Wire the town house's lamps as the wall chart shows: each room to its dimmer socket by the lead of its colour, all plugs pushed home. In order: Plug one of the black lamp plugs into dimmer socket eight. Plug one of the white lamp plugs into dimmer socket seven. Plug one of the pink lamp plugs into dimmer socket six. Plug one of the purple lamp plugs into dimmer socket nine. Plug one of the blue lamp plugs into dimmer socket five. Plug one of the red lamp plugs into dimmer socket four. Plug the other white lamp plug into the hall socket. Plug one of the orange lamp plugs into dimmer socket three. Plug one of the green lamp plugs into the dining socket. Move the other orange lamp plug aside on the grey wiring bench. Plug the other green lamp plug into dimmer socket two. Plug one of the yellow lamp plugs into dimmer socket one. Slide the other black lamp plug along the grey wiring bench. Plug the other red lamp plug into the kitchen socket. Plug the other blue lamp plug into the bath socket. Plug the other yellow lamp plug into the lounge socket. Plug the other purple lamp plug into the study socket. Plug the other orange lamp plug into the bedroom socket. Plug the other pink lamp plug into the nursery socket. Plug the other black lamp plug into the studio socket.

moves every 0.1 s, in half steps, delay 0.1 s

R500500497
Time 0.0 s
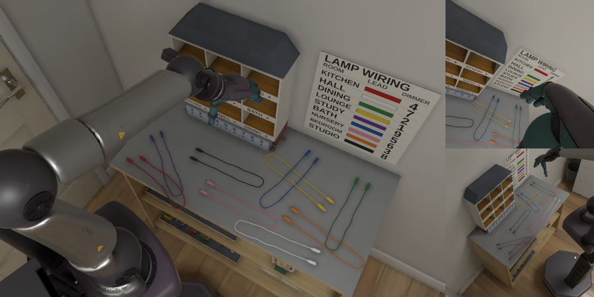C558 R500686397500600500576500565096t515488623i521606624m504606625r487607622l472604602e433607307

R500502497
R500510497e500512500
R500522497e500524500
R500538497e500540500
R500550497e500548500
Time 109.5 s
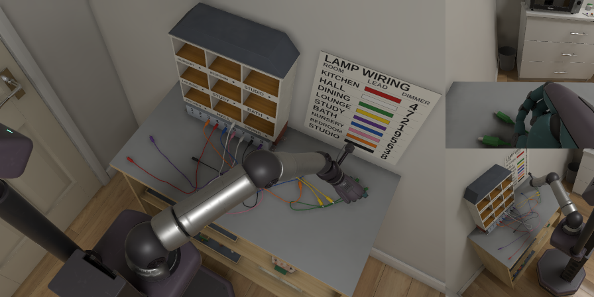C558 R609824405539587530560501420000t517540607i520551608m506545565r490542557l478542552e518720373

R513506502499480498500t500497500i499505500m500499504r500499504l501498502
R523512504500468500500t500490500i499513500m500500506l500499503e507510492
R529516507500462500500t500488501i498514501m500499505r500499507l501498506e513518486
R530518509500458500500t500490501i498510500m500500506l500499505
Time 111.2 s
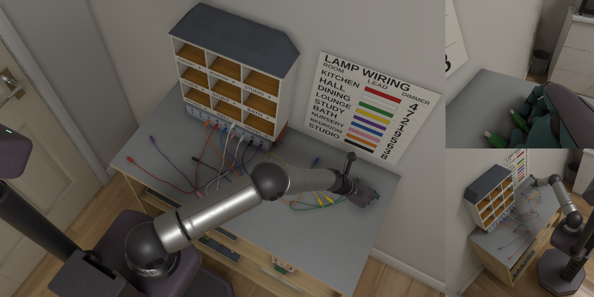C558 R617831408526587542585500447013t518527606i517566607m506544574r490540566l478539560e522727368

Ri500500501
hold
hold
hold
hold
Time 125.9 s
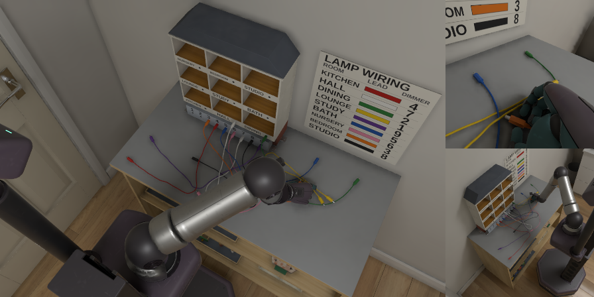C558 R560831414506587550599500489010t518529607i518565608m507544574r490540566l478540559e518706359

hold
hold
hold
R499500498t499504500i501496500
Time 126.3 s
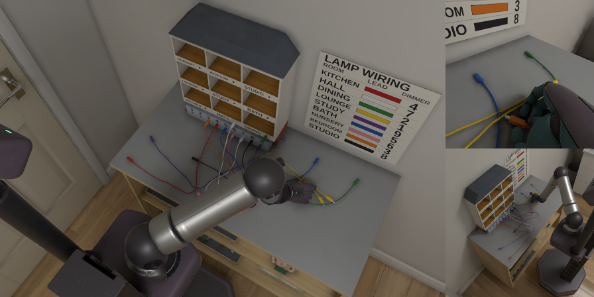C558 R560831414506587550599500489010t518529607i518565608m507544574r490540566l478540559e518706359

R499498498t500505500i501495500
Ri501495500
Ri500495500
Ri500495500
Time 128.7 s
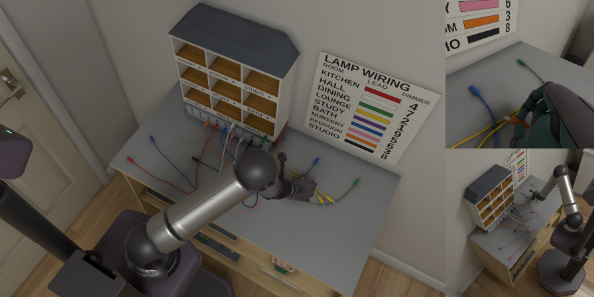C558 R561824412511587549598500478000t517535607i519556608m507545562r490542556l478542551e513699362

R518496474500574500500t502514492i503486491
R516496471499574498500t502516491i503485490
R512496468499574498500t503518489i504483488
R507498464498574501500t503519488i504482487
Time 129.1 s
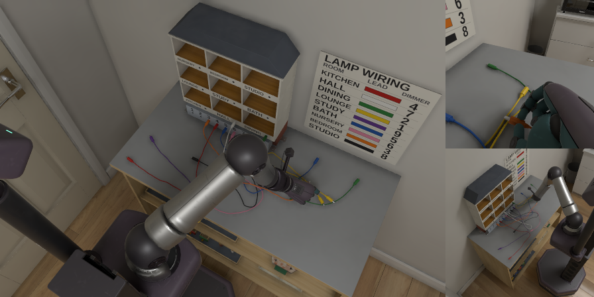C558 R565823408529586541581500442000t517535606i519556608m507545562r490543555l478542551e508699372

R504500461498576501500t503520487i504481486
R499500457499576503500
R498500455500576500500
R491500455500574500500
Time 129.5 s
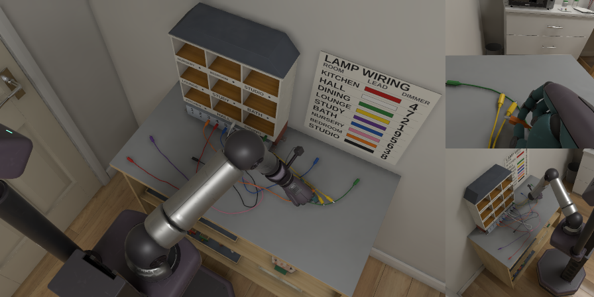C558 R567823402544586525549500413000t517536606i519556608m507545562r490543555l478542551e507702376

R486502453500574500500
R479502454498574501500
R475504454500574500500
R470504455500574500500
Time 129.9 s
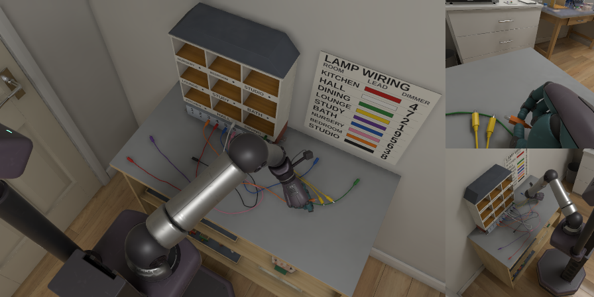C558 R565823392550586502503500400000t517536606i519556609m507545562r490543555l478542551e510709377

R466504455500574500500t502518489i504482487
R460506456500572500500t502516490i504484489
R455510456500568500500t502517490i504483488
R451514461500560500500t502516490i503484489
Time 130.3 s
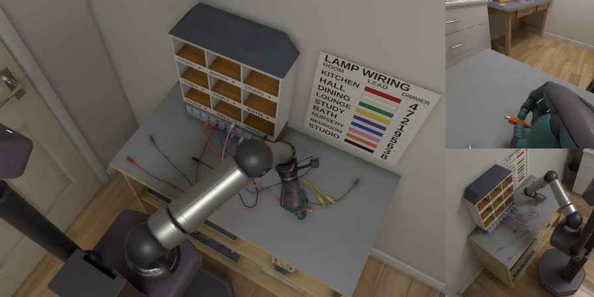C558 R560824385548586483466500406000t517536606i518556609m507545562r490543555l478542551e513712376

R449518466501550502500t502512493i503488492m500500499
R455524472501538502500t501511494i502488493
R469532481501526502500t501509495i502490494
R483530489500514500500m500500501
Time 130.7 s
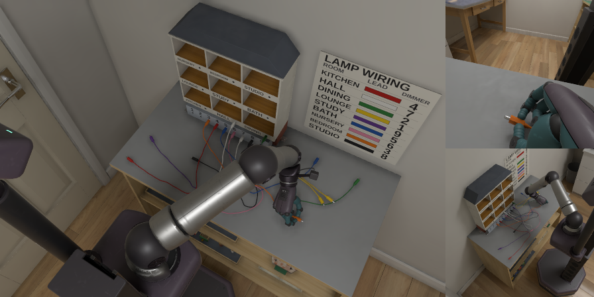C558 R552827379540586470439500421000t517535606i519556609m507545562r490543555l478542551e516715373

R493520495
hold
hold
Rt501512494i502488493
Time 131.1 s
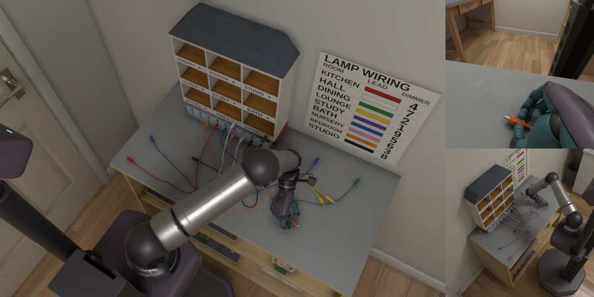C558 R550831377538586467434500425000t517535606i519556608m507545563r490543555l478542551e517718373

Rt502514493i503487492
Rt501511494i501489493
Rt500504498i499495497
Rt500499500i499501500
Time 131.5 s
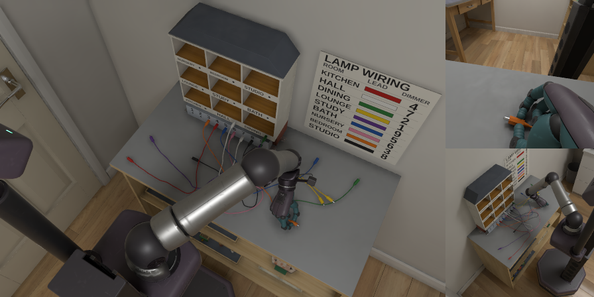C558 R550831377538586467434500425000t517535606i520556609m507545563r490543555l478542551e517718373

Rt500497500i498503500
Rt500495500i499505500
Rt500492500i498509499m500499505r500498504l500498504
Rt500496500i498507499m500499506r500499503l500499503
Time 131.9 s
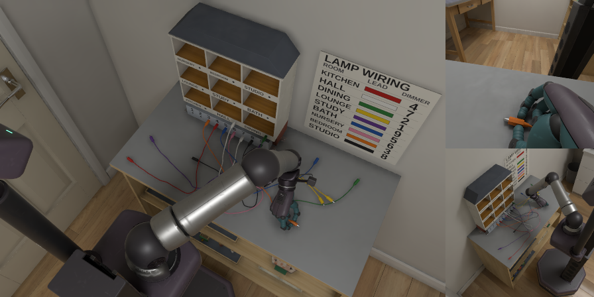C558 R550831377538587467434500425005t517532606i519559609m507545563r490543555l478542551e517719373

Rt501500500i499503499m500500506r500498506l501498506
Rt500502500m499500506l500500503
Ri500499500m499499505l500500503
R499494498m500499504r500500502l500500502
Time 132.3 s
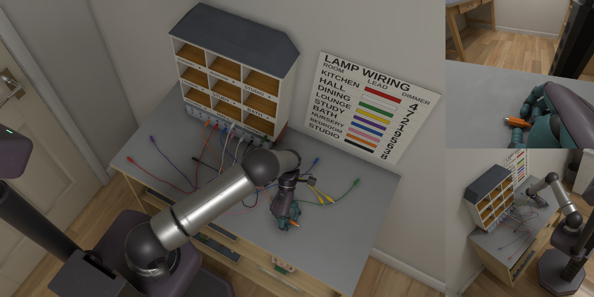C558 R550831377538587467434500425011t518529606i518565607m507544570r490541562l478540556e517719373

R499476498m500500502r500500502
R500454500r500500502
R506434503500494500500r500500502l500500501
R519426510500484500500r500500502
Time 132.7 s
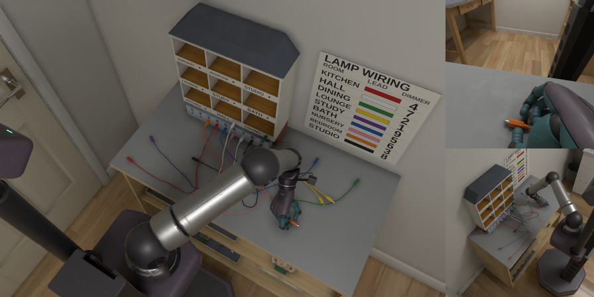C558 R550828378538586467434500425010t517529606i518565608m506543574r490541564l478540558e516716373

R542442522498464501500l501499501
R565464535500448500500
R581484544500434500500
R588490547500430500500
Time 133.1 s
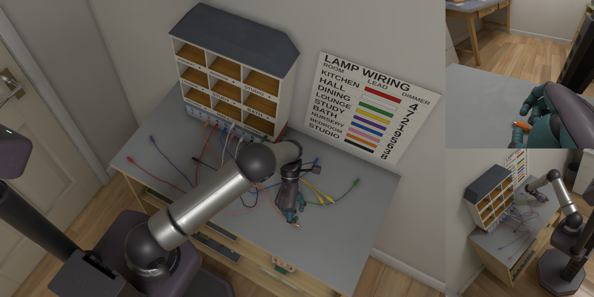C558 R556818381542587474448500415010t517529606i518565608m506543574r490540566l479539559e514709372

R589492549499428498500
R591492548499428498500
R591492548499428498500
R591492548500428500500
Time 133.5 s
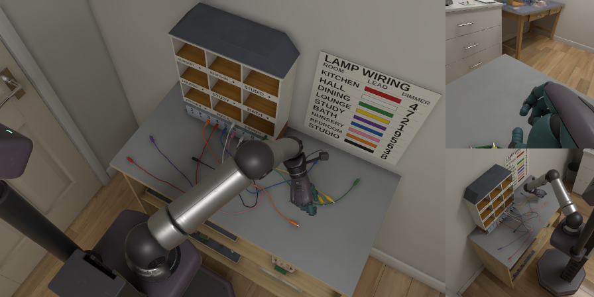C558 R571817390549587492485500401010t517529606i518565608m506543574r490540566l479539559e513709374

R591492548500428500500
R591490548502428499500
R591490548502426499500
R590492546502426499500
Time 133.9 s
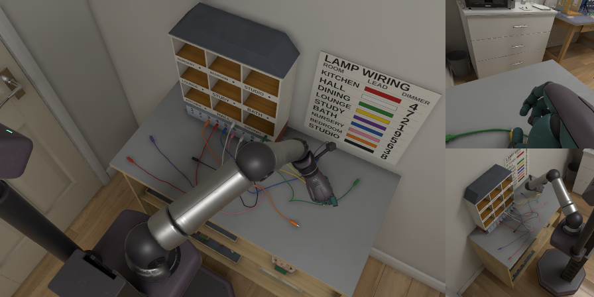C558 R588816400547587515531500405010t517529606i518565608m506543574r490540566l479539559e514709371

R584506545500428500500
R576520543502430499500
R556540535502440499500
R536548528502450499500
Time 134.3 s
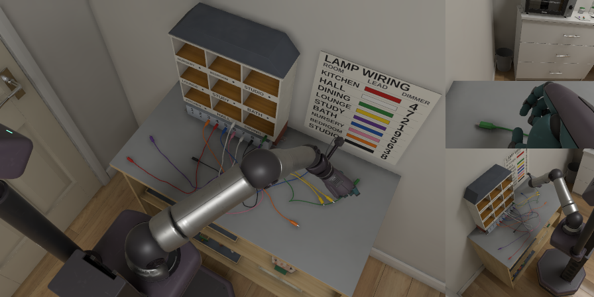C558 R602817408537587533566500425010t517529606i518565608m506543574r490540566l479539559e518713366

R516540516502468499500
hold
hold
hold
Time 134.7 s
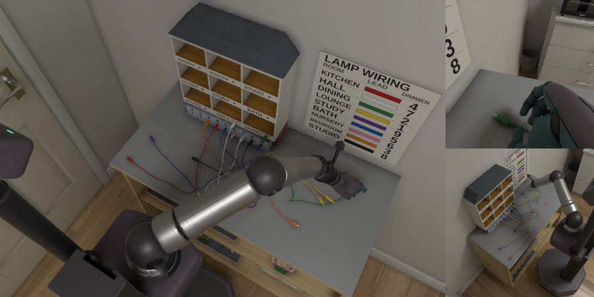C558 R605823412531587539579500438010t517529606i518565608m506543574r490540566l479539559e520717366

hold
R516516512
R533530523
R535544526
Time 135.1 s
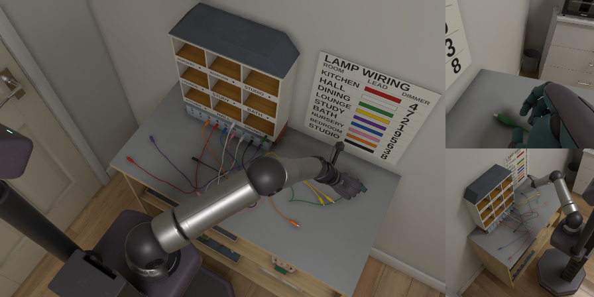C558 R606824412531587539579500438010t517529606i518565608m506543574r490540566l479539559e520717366

R526544518
R511532508
hold
hold
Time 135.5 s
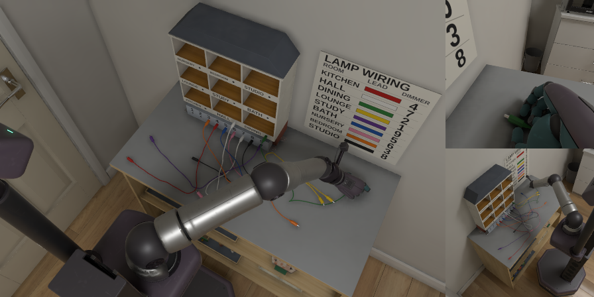C558 R611831416531587539579500438010t517529606i518565608m506543574r490540566l479539559e522729368

hold
R497500499t500505500i500495500
R497498499
Ri501495500
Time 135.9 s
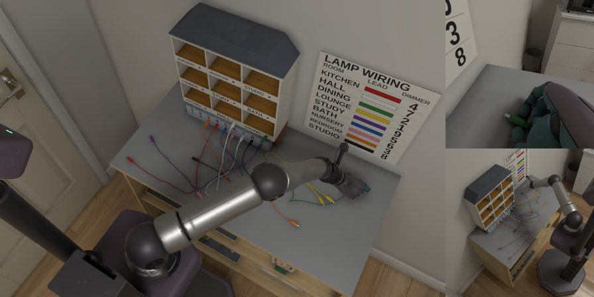C558 R611831416531587540579500438006t518531606i518562608m506543574r490540566l479539559e522729368

Ri501495500
Ri501495500
R497494499t500498500i500499500
R497482499t501505497i501494496m500500499r500500499l500500499
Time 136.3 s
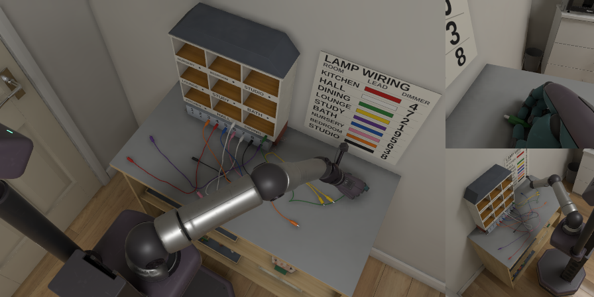C558 R611831416531587539579500438002t518534606i519557608m506543574r490540566l479539559e522729368

R497468499t502513493i502488492m500500497r500500497l500500497
R499458498t501514493
R499458498t501509496i501491496m500500497r500500497l501500497
R499470498t501508497i501492497m500500497r500500497l501501498
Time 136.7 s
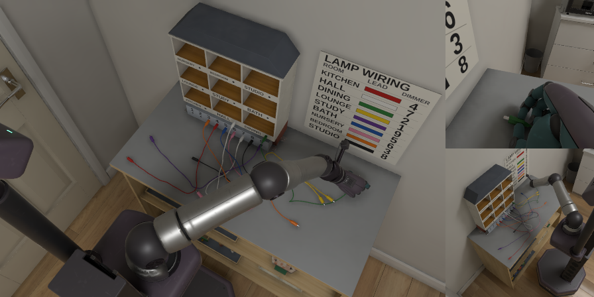C558 R611827416531586540579500438000t518535605i519557607m506544571r490540563l479539557e522725367

Ri501492496m500500497l501501498
Rm500500497r500500497l500500498
hold
Rt501508496m500500497r500500497l500500498
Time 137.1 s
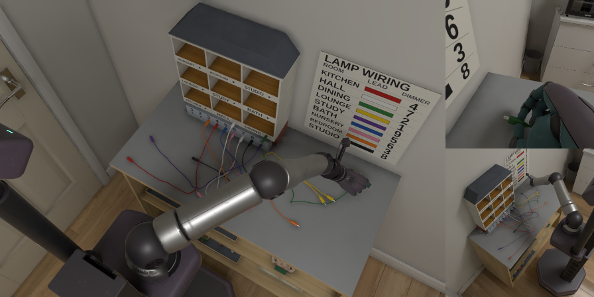C558 R611824416531587540579500438000t518535606i519556608m506544567r491540559l479540554e521723366

hold
Rm500500497r499501498l500501498
hold
hold
Rm500501499r500501499l500501499
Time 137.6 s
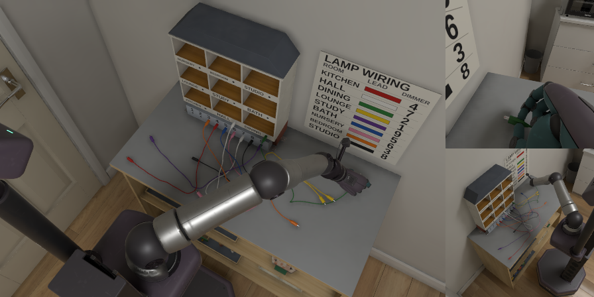C558 R611824416531587540579500438000t518535606i519556608m506544564r490541557l479541551e522723366

hold
hold
R501478477r500502499
R503458452
R503438423500498500500
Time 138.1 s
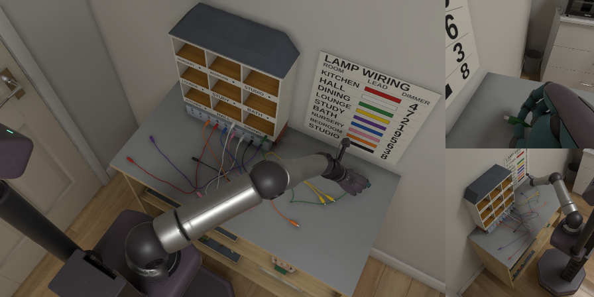C558 R611824415531587540579500438000t518535606i519556608m506545563r490542556l478542551e522722366

R498430410
R483430395500496500500
R466432389
R440440380
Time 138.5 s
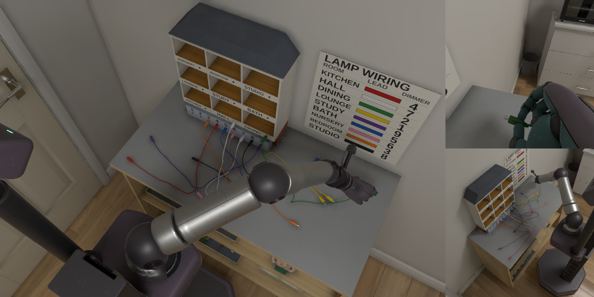C558 R611812399531586540580500439000t518535606i519556608m506545563r490543556l478542551e519705355

R417450379498498501500t501509496i502491495
R391458389t501511494i502489493
R371466411498496501500t502513493i503488492
R354474451t502515492i503486491e448426447
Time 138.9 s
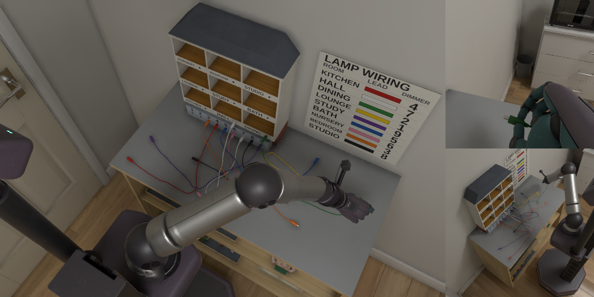C558 R597803380530587540580499440000t518535606i519556608m506545563r490543556l478542551e511688345

R342482491t502516490i503484489e450440468
R339488527t502518489i504483488
R339492548500496500500
R342498562
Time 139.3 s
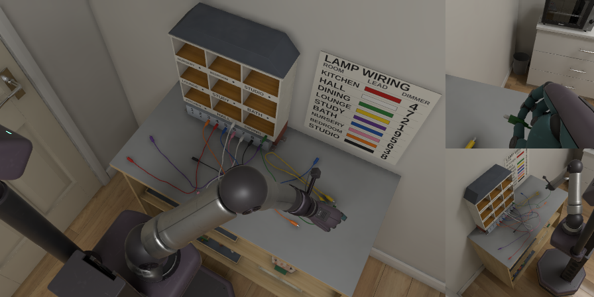C558 R575801377530587540581500441000t518536606i519556608m506545563r490543556l478542551e504681341

R346502569
R351506578501498502500e480496555
R356508586
R359512592501498502500
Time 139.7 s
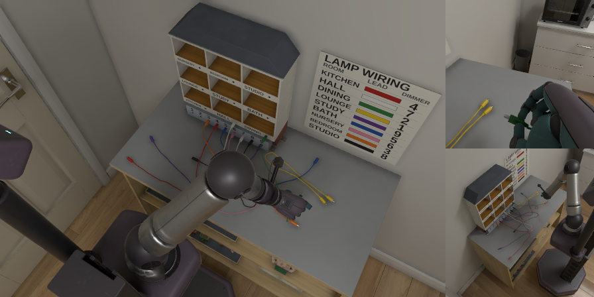C558 R549801388529587540582499442000t518536606i519556608m506545563r490543556l478542551e499677348

R362516594500498500500
R362516594500498500500
R362516594t503516491i504484489e484536596
R363514596500498500500t502514492i503486490e480540596
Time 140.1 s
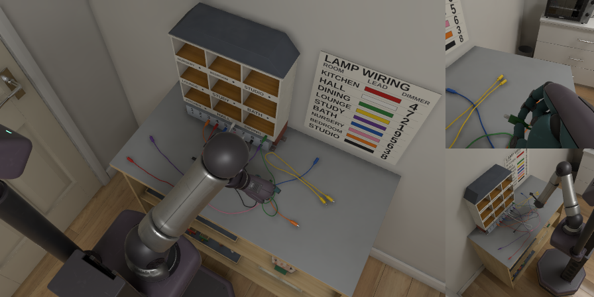C558 R526803403529587541582500443000t518536606i519556608m506545563r490543556l478542551e496680362

R364514593t501510495i502489494m500501499l500501500e475544599
R365516595500496500500t501507496i502492495e467546601
R364516593
R365516595
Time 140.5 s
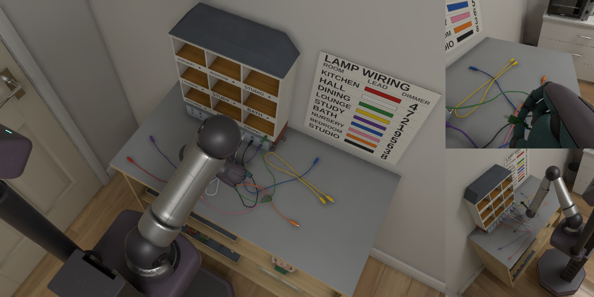C558 R504805420529587541583499444000t518536606i519556608m506545562r490543556l478542550e492687378

R367516599500498500500
R374520606498498496500
R382524613496498493500
R394530623491498489500e416590597
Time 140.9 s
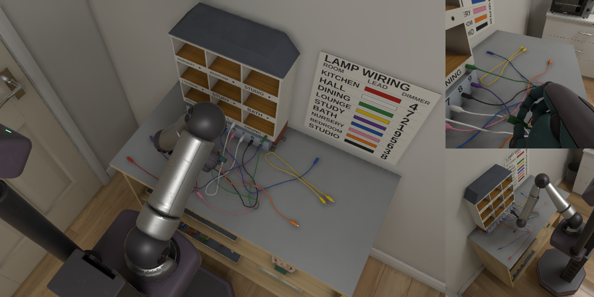C558 R479809439529587541583498445001t518535606i520556608m506546562r490543555l478542550e479699399

R402532629490496485500e406602591
R414538634488496482500
R425540633489496481500t501509496i501490494m500500501l500499500
R450546624493496483500t502512494i502488492
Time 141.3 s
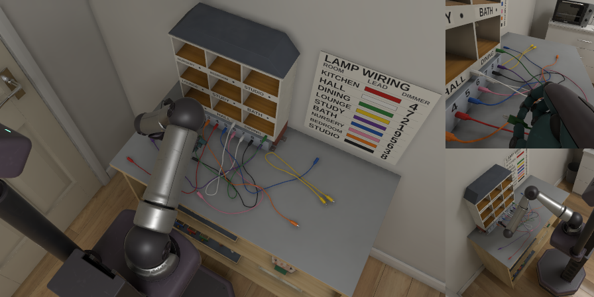C558 R465814458535587536584489446001t518535606i520556608m506546562r490543555l478542550e467712410

R476550609495496487500t502513493i502487491
R503550588t502515492i503485490
R519544567500496496500t503517490i504484488
R520530541t503518490i504483488
